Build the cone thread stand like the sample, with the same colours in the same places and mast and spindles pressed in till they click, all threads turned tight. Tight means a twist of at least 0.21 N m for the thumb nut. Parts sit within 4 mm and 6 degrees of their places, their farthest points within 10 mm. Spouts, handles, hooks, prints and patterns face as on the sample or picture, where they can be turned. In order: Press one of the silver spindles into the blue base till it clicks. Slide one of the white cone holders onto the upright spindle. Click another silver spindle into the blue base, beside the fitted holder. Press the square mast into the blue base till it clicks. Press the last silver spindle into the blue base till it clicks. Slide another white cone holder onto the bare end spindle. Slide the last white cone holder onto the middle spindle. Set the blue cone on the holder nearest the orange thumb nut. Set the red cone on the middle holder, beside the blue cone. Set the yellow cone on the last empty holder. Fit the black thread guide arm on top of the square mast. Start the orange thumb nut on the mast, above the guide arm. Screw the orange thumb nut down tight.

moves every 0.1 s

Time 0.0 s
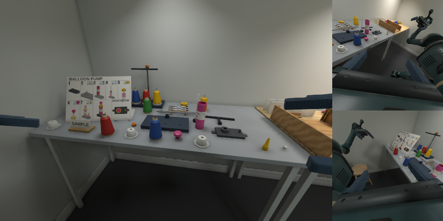C524 R549525291415526545538471588110e614583274 L427537302591528531535493407110e375579238 E495524

hold
R500499500 L500499500
R500495500e500495500 L500495500e500495500
R500490500e500490500 L500490500e500490500
R500485500e499486500 L500485500e500485500
R500481500e500481500 L500481500e500481500
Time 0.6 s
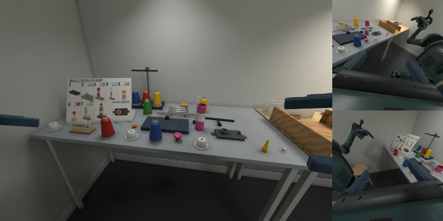C524 R549525291415526545538472588110e614583274 L427536302591528531535493407110e375579238 E495524

R500477500e502477500 L500477500e499477501
R500475500e503474500 L500475500e498475501
R500476500e502476500 L500476500e499477501
R500479500e500479500 L500479500e500479500
R500480500e500480500 L500480500e500480500
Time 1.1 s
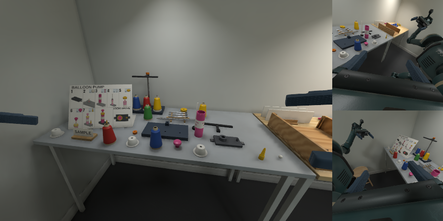C524 R549523291415526545538472588110e615581274 L427535302591528531535493407110e374578239 E495524

R500480500e500480500 L500480500e500480500
R500480500e499480500 L500480500e500480500
R500480500e499480500 L500480500e500480500
R500480500e499480500 L500481500e501481500
R500480500e500480500 L500480500e500480500
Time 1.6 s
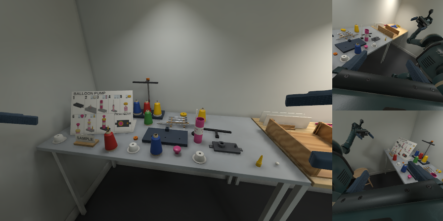C524 R549523291415526545538472588110e615581274 L427535302591528531535493407110e375578239 E495524

R500480500e500480500 L500480500e500480500
R500479500e500479500 L500479500e500479500
R500479500e500479500 L500479500e500479500
R500479500e500479500 L500479500e500479500
R500479500e500479500 L500479500e500479500
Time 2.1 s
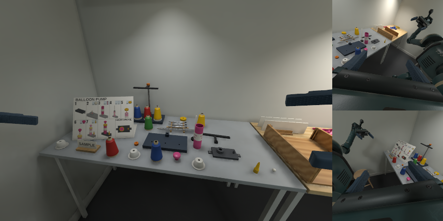C524 R549523291415526545538472588110e616581274 L427535302591528531535493407110e374578239 E495524

R500480500e500480500 L500480500e500480500
R500480500e500481500 L500480500e500480500
R500480500e500480500 L500480500e500480500
R500480500e500481500 L500480500e500480500
R500481500e499481500 L500481500e500480500
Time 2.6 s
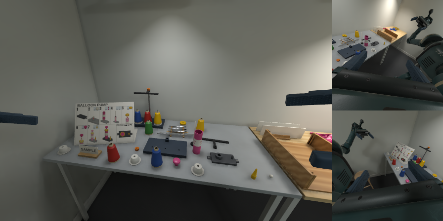C524 R549523291415526545538472588110e616581274 L427535302591528531535493407110e374578239 E495524

R500481500e499481500 L500481500e501481500
R500482500e498483500 L500482500e501482500
R500485500e496486500 L500485500e502484499
R500490500e496491500 L500490500e502489498
R500495500e498495500 L500495500
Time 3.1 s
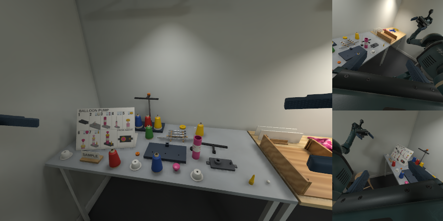C524 R549525291415526545538471588110e614582274 L427536302591528531535493407110e375579238 E495524

hold
hold
hold
R500499501500500500470 L500499500500500500470
R502500505498502499500 L499500501499497500500
R504501510496504499500 L497502503498494501500
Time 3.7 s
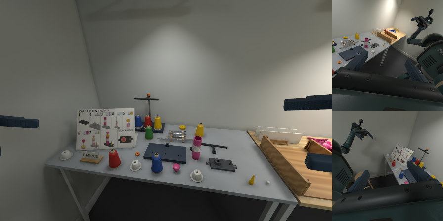C524 R549525292415527546539472588101e615582274 L427537302590529533536492407099e375579238 E495524

R508502519494508498500 L495506505497490502500
R512504527491512496500 L492508507495485503500
R516506535488516495500 L488510510494480504500
R519507540486519495500 L484511512493477505500
R520508541486520495500 L481511515493477506500
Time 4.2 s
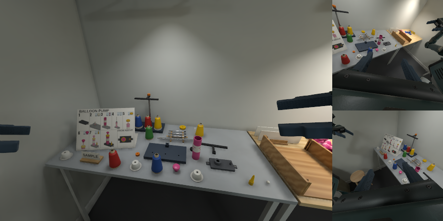C524 R556528308430542558557485581080e623574268 L421541307575538555563487423080e374579231 E495524

R521509540487521494500 L478511517493476506500
R521511537488522494500 L476512519493475506500
R522514535489523495500e514465484 L473513520494475506500
R524518535491523496500 L471514522494475507500
R525522533493523497500 L471514523495476506500
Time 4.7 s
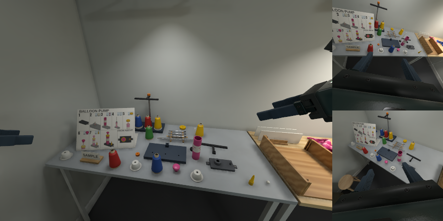C524 R566534326458561567582492557080e631555260 L409547316543552574589488457080e371572225 E495524

R527528533495523499500 L470518525495475507500
R528532532498522501500 L470522525496476506500
R529535531500519502500 L474522523497479506500
R528535529502516503500 L478521520498482505500
R524532525503512504500 L485516514498487503500
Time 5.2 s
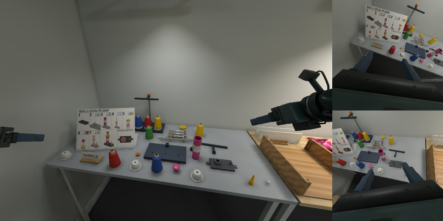C524 R583553345488565575598496520080e632555255 L393559330500561579600498502080e367558224 E495524

R519527519503509504500 L491510508499492502500
R513518513502506503500 L496505504500496501500
R508511508502503502500
R504505504 L499501500
R501502501500501500500
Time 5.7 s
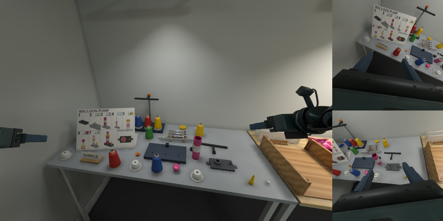C524 R589562351492561578599500510080e631565254 L390562332493561579600500510080e366553224 E495524

L500500500
hold
hold
L501505504501502500460
L503512508502506501460
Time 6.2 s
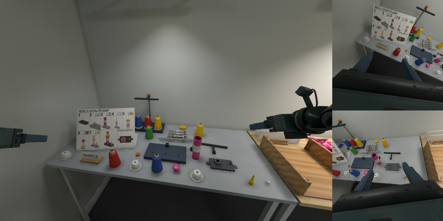C524 R589562351493562578600500509080e631564254 L390563333493561579600500509080e366553224 E495524

L506522514503511502460
L509529518503515503460e501509503
L511531519502516504460e502512509
L513530518501515504468e503519512
L512524514501512503500
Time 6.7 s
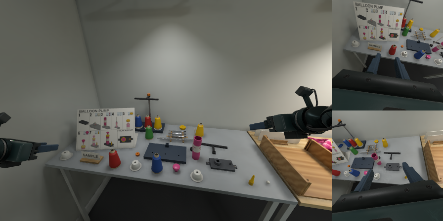C524 R589562351493562578600500509080e631564254 L395578342511558581598506483034e367560227 E495524

L507514508500507502500
L503506503
L501502501500501500500
hold
hold
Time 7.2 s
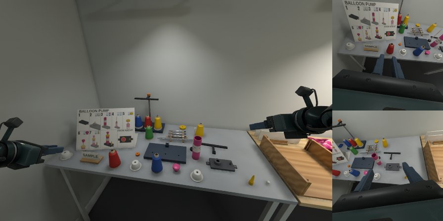C524 R589562351493562578600500510080e631564254 L397582344515558580597507476020e368564229 E495524

hold
B505502494
B514506484
B524510472
B534513462
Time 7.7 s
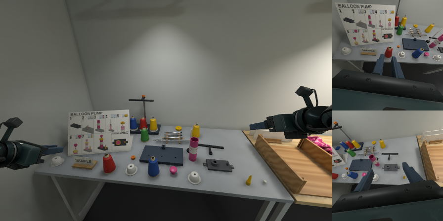C524 R589562351493562578600500510080e631564255 L397581344515558580597507476020e369564226 E495524

L500501501 B543516452
B549519445
B555520438
B560521433
B563522430
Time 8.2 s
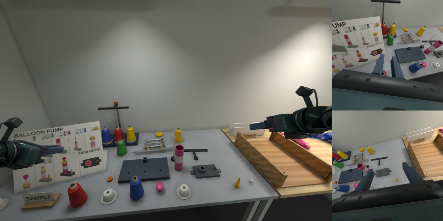C524 R589562351492562578600500510080e632564255 L397581344515558580597507476020e370564223 E495524

B564523427
B562522429
B559521433
B556520437
B551519442
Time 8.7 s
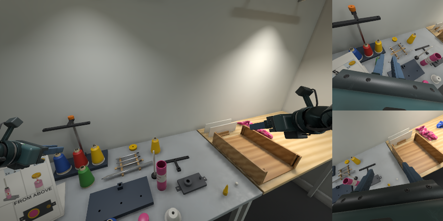C524 R589562351492562578600500510080e632564254 L397582344515559580597507476020e370564223 E495524

B545517449
B536514459
B527510469
B517507480
hold
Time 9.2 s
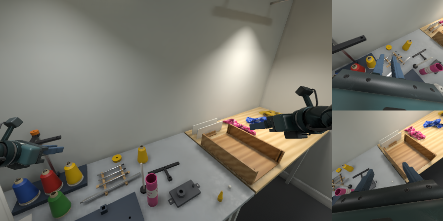C524 R589562351492562578600500510080e631564254 L397582344515559580597507476020e369564228 E495524

hold
hold
hold
hold
hold
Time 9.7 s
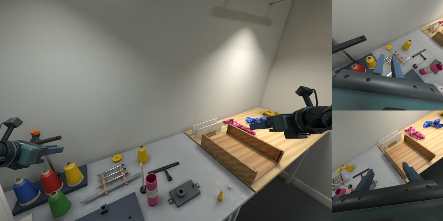C524 R589562351493562578600500510080e631564254 L397582344515558580597507476020e368564229 E495524

hold
hold
R500504500e500504500 L500504500e500504500
R500511500e500511500 L500511500e500511500
R500519500e500519500 L500519500e500518500
R500524500e499524499 L500525500e500522500
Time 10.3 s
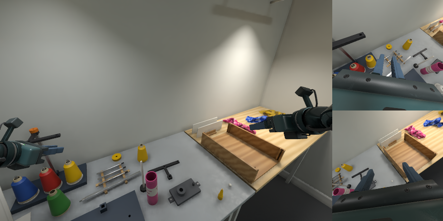C524 R589562351493562578600500510080e631564254 L397582344515558580597507476020e368564229 E495524

R500525500e499524499 L500525500e500522499
R500522500e500522499 L500522500e500521500
R500522500e500522500 L500522500e500521500
R500521500e500521500 L500521500e500521500
R500520500e500520500 L500520500e500521500
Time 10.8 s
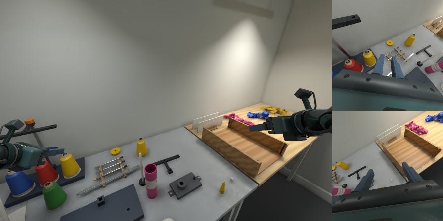C524 R589564351493562578600500510080e631565254 L397583344515558580597507476020e368564229 E495524

R500517500e501517501 L500516500e500519501
R500511500e501512501 L500511500e500516501
hold
hold
hold
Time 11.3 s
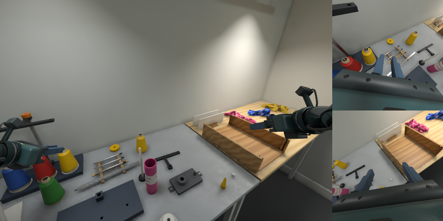C524 R589562351493562578600500509080e631564254 L397582344515558580597507476020e369564229 E495524

hold
hold
L503505503499503501500
L507511507499506503500
L511522513498511505500
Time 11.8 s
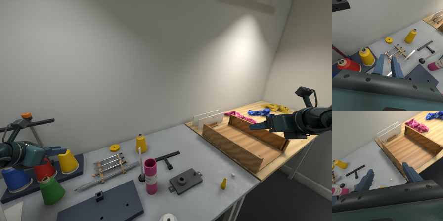C524 R589562351493562578600500510080e631564254 L399585346518560578595510470020e369567231 E495524

L515532519496516507500
L518540524494520508500
L519544526492523509500
L516545526491523510500
L513543526491522510500
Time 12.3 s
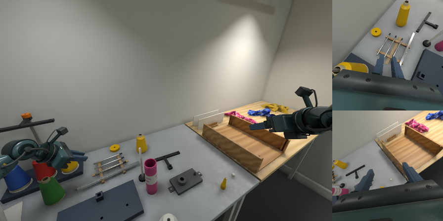C524 R589562351493562578600500509080e631564254 L408608359536574557574515434020e379580251 E495524

L509537524491520509500
L506532521491517508500
L503522514494511505500
L501513508497507503500
L499506504
